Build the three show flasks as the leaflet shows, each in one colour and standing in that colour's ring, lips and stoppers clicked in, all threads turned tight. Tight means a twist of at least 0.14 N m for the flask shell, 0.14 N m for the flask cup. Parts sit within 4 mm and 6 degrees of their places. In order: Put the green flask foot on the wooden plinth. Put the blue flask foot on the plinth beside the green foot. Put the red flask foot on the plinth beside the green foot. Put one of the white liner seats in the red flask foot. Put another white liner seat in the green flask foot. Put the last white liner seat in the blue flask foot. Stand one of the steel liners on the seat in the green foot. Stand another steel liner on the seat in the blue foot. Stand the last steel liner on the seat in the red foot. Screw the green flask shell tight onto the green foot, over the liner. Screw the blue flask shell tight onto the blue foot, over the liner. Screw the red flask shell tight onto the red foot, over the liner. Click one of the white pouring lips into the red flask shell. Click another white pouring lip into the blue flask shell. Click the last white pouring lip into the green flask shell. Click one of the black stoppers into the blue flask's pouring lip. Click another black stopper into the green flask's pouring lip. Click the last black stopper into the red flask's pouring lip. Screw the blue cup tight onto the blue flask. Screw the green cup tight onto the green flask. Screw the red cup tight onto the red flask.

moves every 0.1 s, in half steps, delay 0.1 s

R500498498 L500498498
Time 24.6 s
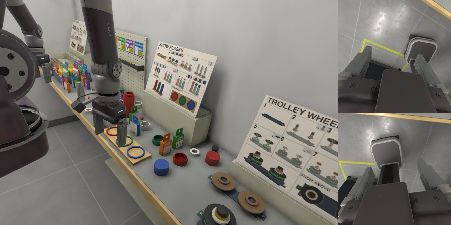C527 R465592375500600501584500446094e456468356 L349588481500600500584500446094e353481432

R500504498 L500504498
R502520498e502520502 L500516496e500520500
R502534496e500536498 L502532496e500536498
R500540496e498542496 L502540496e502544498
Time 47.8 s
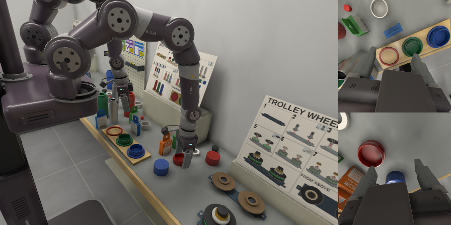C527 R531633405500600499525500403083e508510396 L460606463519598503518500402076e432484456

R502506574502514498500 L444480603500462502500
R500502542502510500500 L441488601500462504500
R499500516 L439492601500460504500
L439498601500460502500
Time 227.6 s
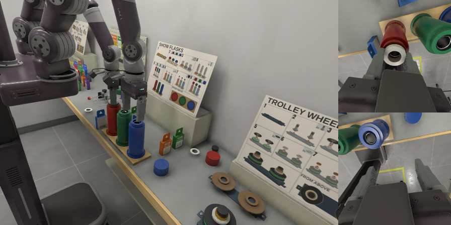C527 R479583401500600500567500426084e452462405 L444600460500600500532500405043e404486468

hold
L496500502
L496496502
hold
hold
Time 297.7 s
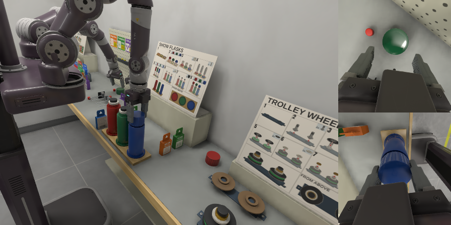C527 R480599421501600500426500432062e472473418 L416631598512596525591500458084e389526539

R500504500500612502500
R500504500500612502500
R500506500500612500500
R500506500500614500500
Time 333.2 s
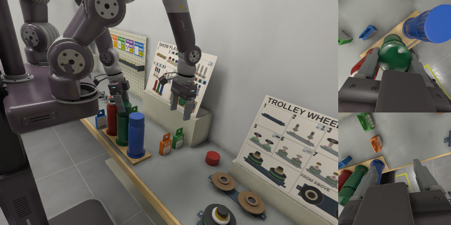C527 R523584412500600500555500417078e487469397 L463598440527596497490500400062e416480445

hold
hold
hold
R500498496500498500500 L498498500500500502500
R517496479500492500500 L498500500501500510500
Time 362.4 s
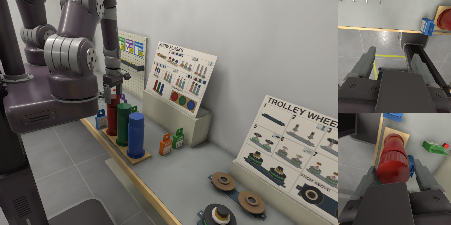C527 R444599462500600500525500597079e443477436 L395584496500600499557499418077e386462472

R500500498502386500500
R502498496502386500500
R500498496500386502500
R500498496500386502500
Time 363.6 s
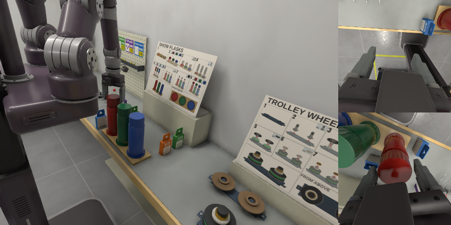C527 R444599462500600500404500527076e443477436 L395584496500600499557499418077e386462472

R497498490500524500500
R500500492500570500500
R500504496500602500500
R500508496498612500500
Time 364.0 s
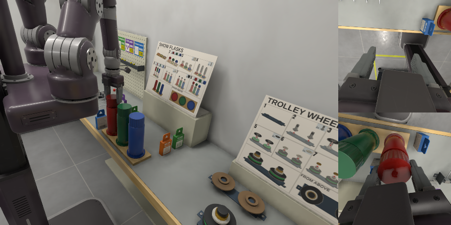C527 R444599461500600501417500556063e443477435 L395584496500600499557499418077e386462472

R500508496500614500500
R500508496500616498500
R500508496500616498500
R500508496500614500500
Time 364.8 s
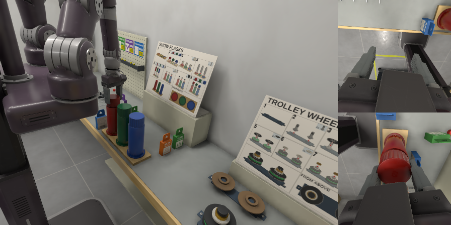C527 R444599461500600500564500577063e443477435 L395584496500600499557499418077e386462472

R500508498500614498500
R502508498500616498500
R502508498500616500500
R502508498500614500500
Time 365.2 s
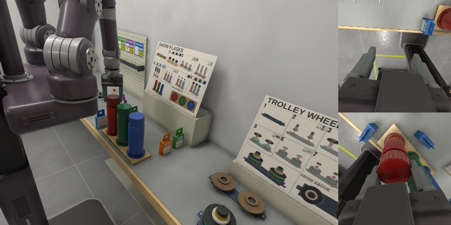C527 R444599461500600500600500505063e443477435 L395584496500600499557499418077e386462472

R502508500498614498500
R502508500498614498500
R502508498498616498500
R502510498500614498500
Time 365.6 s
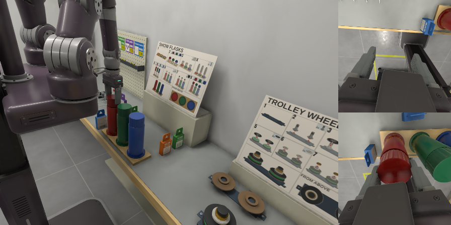C527 R444599461500600500571500429063e443477435 L395584496500600499557499418077e386462472

R504508498500614498500
R504508498498614500500
R504508498498616500500
R502508496498616498500
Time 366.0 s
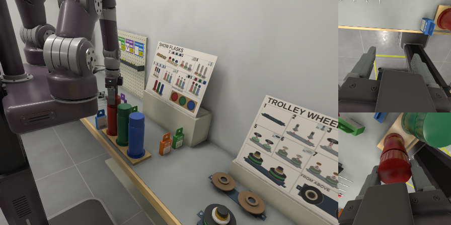C527 R444599461499600500496500400063e443478435 L395584496500600499557499418077e386462472

R502508496498616498500
R502508496498616498500
R502508496500614500500
R502510494500614500500
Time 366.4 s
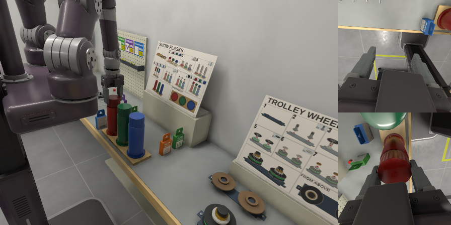C527 R444600461500600500423500436063e443478435 L395584496500600499557499418077e386462472

R502508494498590500500
R502508496498546500500
hold
hold
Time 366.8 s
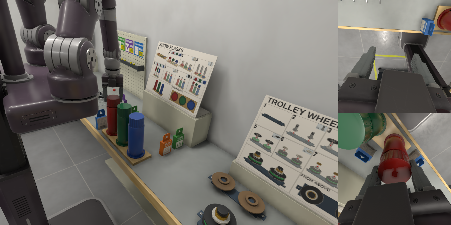C527 R444600461500600500402500482063e443478435 L395584496500600499557499418077e386462472

R502508494
R502500496500500500515
hold
R500500496500478500500
R500498496500436502500
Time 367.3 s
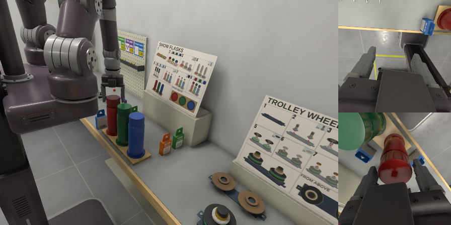C527 R444600461500600500402500483078e443478435 L395584496500600499557499418077e386462472

R500498496500406502500
R500500498500398500500
R500500498500396500500
R502498498500396500500
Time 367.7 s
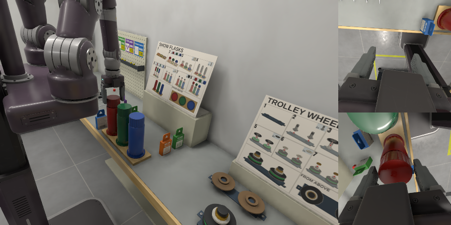C527 R444600461500600500427500432078e443478435 L395584496500600499557499418077e386462472

R502498498500396502500
R500500496500396502500
R500500496500396500500
R500498498500396500500
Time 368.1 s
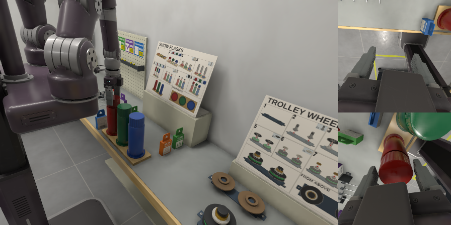C527 R444600461500600500495500400078e443478435 L395584496500600499557499418077e386462472

R500498498500396502500
R500500498500396502500
R502500498500396500500
R502498498500396500500
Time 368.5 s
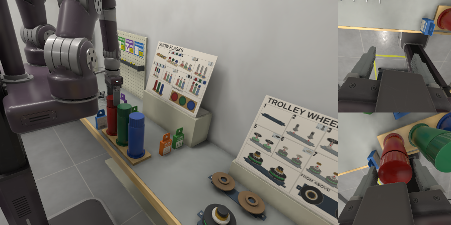C527 R444600461500600500565500424078e443478435 L395584496500600499557499418077e386462472

R500498498500398502500
R500498498500398502500
R500500498502420500500
R500500498502458500500
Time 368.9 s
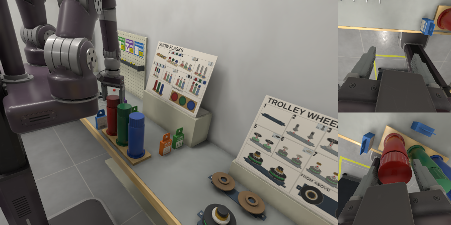C527 R444600461500600500599500489078e443478435 L395584496500600499557499418077e386462472

hold
hold
hold
R500498498500524500474
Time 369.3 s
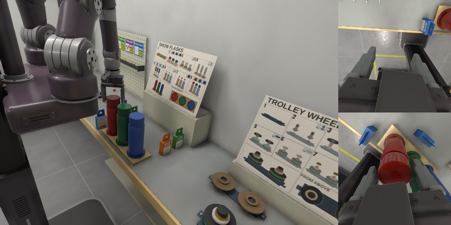C527 R444600461500600501600500508078e443478435 L395584496500600499557499418077e386462472

R500498498500564500500
R500498498500594500500
R502500496500604500500
R502504496500604500500
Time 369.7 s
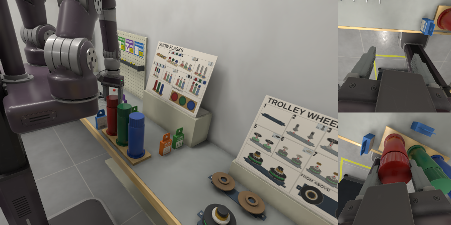C527 R444600461500600501595500469062e443478435 L395584496500600499557499418077e386462472

R500508496500604500500
R500510496498604498500
R500510496498602500500
R500510496500602500500
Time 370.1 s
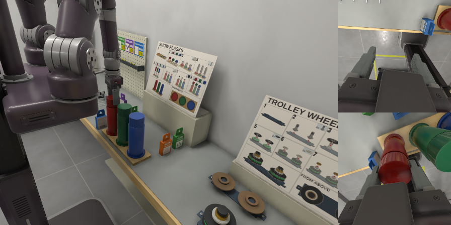C527 R444600461500600500547500412062e443478435 L395584496500600499557499418077e386462472

R500508496500604500500
R500508498500604500500
R500508498498604500500
R500508498500604500500
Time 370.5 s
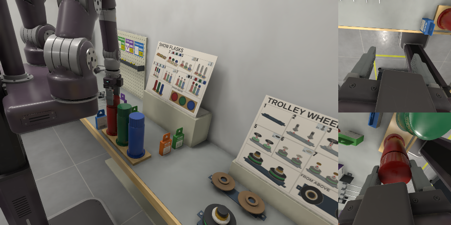C527 R444600461500600500474500403062e443478435 L395584496500600499557499418077e386462472

R500508498500604500500
R500508498500604500500
R500508498500604500500
R500508498500582500500
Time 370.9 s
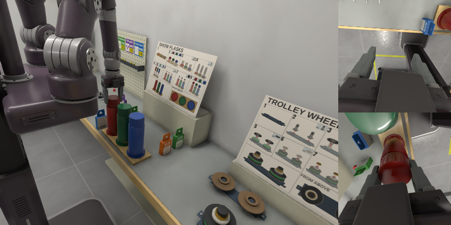C527 R444600461500600500415500448062e443478435 L395584496500600499557499418077e386462472

R500508498500540500500
hold
hold
R502500500500500500516
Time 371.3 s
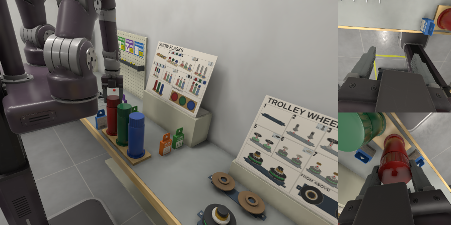C527 R444600461500600501402500482062e443478435 L395584496500600499557499418077e386462472

R502500498500492500500
R502500498500454502500
R500500498500412502500
R500498498500390500500
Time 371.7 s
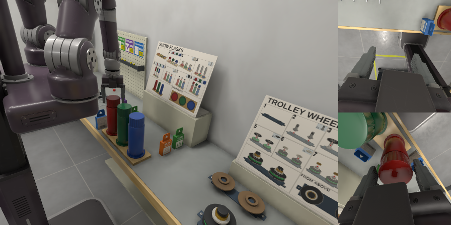C527 R444600461500600500405500470078e443479435 L395584496500600499557499418077e386462472

R500498496500386500500
R500498498500384500500
R500498498500386500500
R500500498500386502500
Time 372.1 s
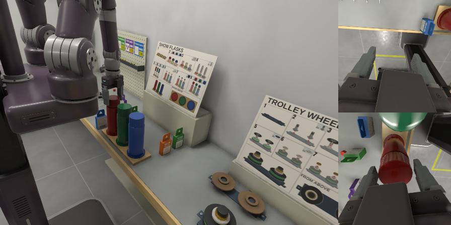C527 R444600461500600500457500410078e443479435 L395584496500600499557499418077e386462472

R502500498500386502500
R502500498500386500500
R500498498502386500500
R500498496500386502500
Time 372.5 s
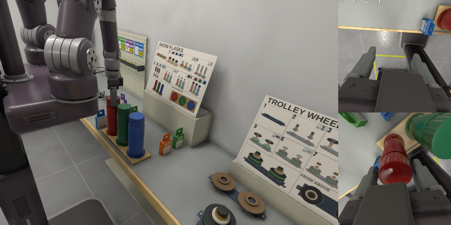C527 R444600461500600500537500407078e443479434 L395584496500600499557499418077e386462472

R500498496500386500500
R500500498500386500500
R500500498500386500500
R502498498500386500500
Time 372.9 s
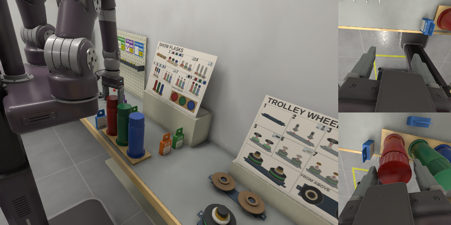C527 R444600461500600501594500465078e442479434 L395584496500600499557499418077e386462472

R500498498500386500500
R500498498500386500500
R500500498500386502500
R500500498500386502500
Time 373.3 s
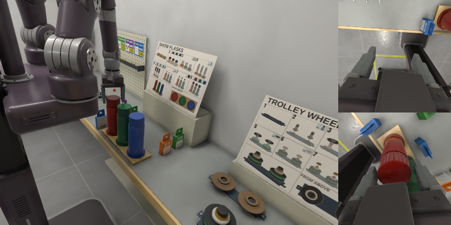C527 R444600461500600501589499546078e442479434 L395584496500600499557499418077e386462472

R500500496500386500500
R500498496502386500500
R500498498502386500500
R502498498500386500500
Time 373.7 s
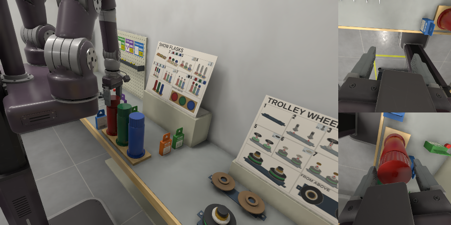C527 R444600461500600501526500597078e443479434 L395584496500600499557499418077e386462472

R502498498500386500500
R500498498500386502500
R500498498502386502500
R500500498502386500500
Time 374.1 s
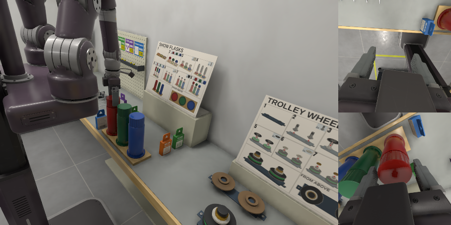C527 R444600461500600500446500584078e443479434 L395584496500600499557499418077e386462472

R500500496500394500500
R500498498500432500500
hold
hold
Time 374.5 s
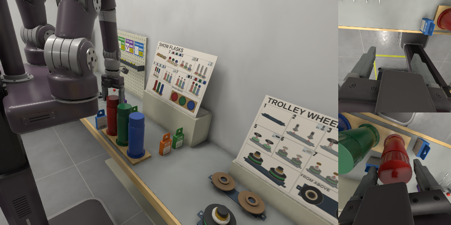C527 R444600461500600500404500529078e443479434 L395584496500600499557499418077e386462472

R500500496
R500500496500500500474
hold
R500498496500508500500
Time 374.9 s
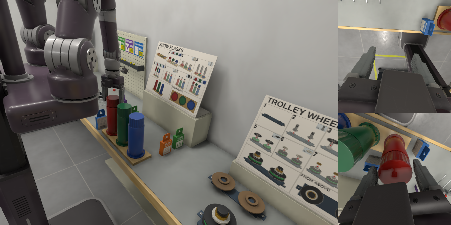C527 R444600461500600500404500527064e443479434 L395584496500600499557499418077e386462472

R500502496500546500500
R500506496500586500500
R500512496500608500500
R500516496500614500500
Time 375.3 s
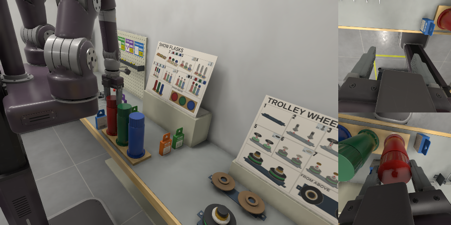C527 R444600461500600500417500556063e443479434 L395584496500600499557499418077e386462472

R500518496500614500500
R502518498500612500500 L502500500
R502518498500614500500
R502518496500614500500
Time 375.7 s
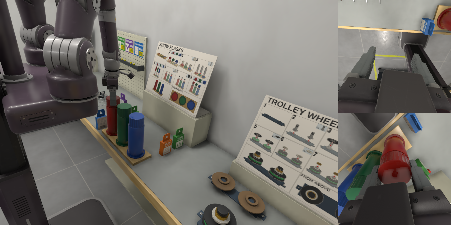C527 R444601461500600501484499599063e443479434 L395584496500600499557499418077e386462472

R500518496500612500500
R502518496500614500500
R502518498500614500500
R502518498500614498500
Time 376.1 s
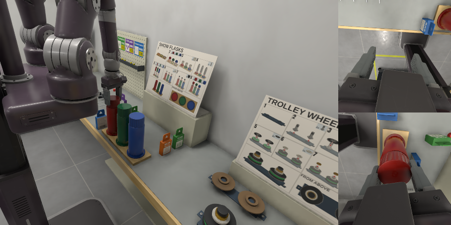C527 R444601461500600501561499579063e443479434 L395584496500600499557499418077e386462472

R502518498500614498500
R502518496500614500500
R502518496500614500500
R502518496498612498500
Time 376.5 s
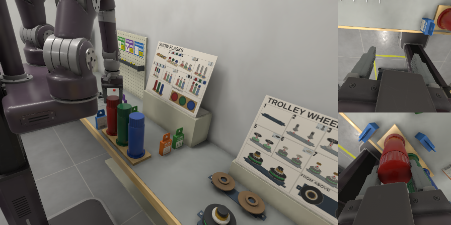C527 R444601461500600501600500509063e442479434 L395584496500600499557499418077e386462472

R502518496498612498500
R502518496498614500500
R504518496498614500500
R502518496498612500500
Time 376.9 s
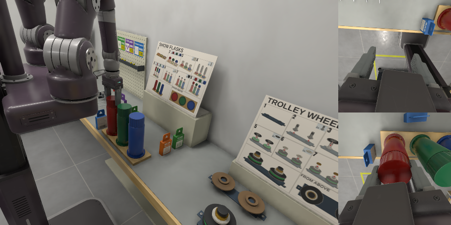C527 R444601461500600501575500433063e442480434 L395584496500600499557499418077e386462472

R502518496498614500500
R502518496498614500500
R502520496498614500500
R502520494498608500500
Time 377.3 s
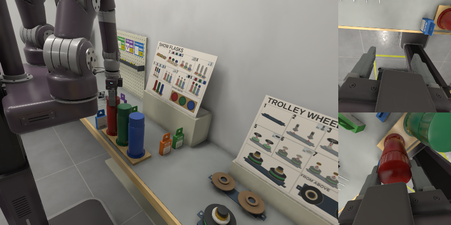C527 R444601461500600501503501400063e442480434 L395584496500600499557499418077e386462472

R502520494498570500500
hold
hold
hold
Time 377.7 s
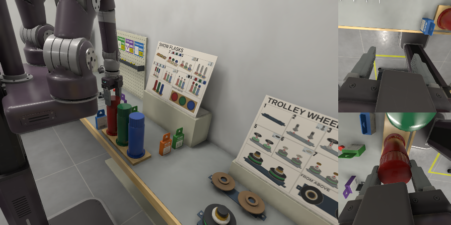C527 R444601461501600501455501411063e442480434 L395584496500600499557499418077e386462472

R502498496498502500516
R502498494498496500500
R502500498498456500500
R500500496498412500500
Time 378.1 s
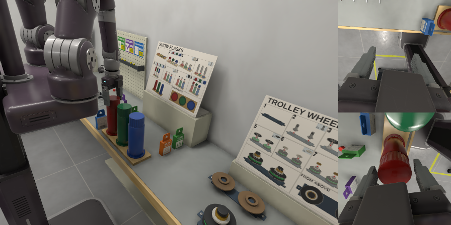C527 R444601461501600500455501411079e442479434 L395584496500600499557499418077e386462472

R500498496500390500500
R500498496500388502500
R500498498500386500500
R502498500500386500500
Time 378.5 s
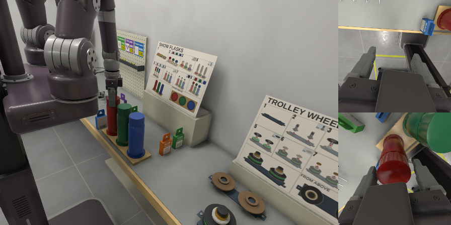C527 R444601461501600500525500403079e442479434 L395584496500600499557499418077e386462472

R502500498500386500500
R502496498498394500500
R502472494498434502500
R505446490
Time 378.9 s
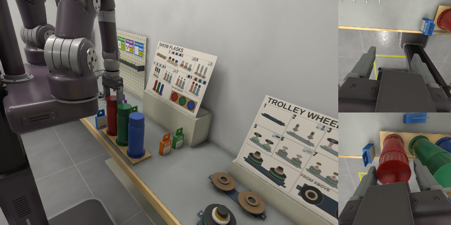C527 R444601461501600500587499451079e442479434 L395584496500600499557499418077e386462472

R519436477500500502500
R534440462500508500500
R553456445498512500500
R568474432498514500500
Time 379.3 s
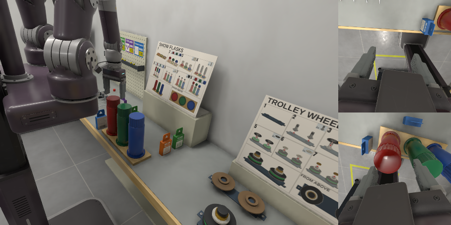C527 R448589457500600501591500459079e444470424 L395584496500600499557499418077e386462472

R576488424498516500500
R578492422498518498500
R580494419498518498500
R580494419500518498500
